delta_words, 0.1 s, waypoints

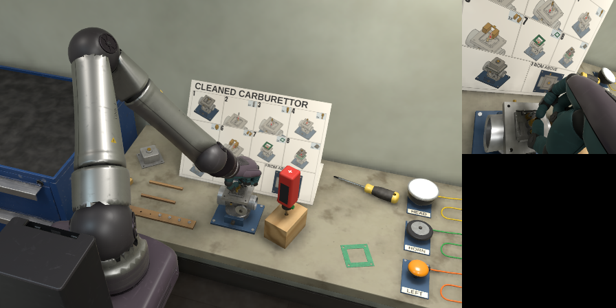R 20 978 1003, -1 100 10, 74 -6 67, 0, tips 18 35 106, 19 53 108, 7 44 65, -10 41 58, -21 41 52. Base. Camera 1097, 0 65 76, 100 0 0

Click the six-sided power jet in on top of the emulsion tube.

R down 2t501504499i501496498m500500500r500500500l500500500 B500500499
